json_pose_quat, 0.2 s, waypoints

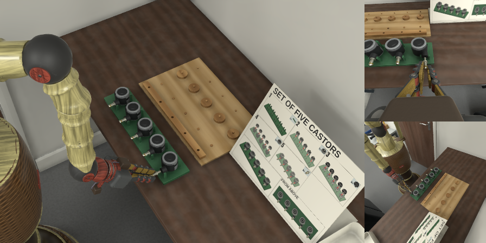R 543 -72 42, 68 21 -71, 30 -95 0, 9. Base. Camera 432 -1048 1491, 14 62 -77, 97 -23 -1
{"arm": {"position": [0.543, -0.072, 0.042], "rotation": [0.058, -0.912, -0.143, -0.379], "gripper": 0.009}, "base": [0.000, 0.000, 0.000]}

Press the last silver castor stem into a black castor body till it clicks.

{"arm": {"position": [0.548, -0.071, 0.041], "gripper": 0.000}}
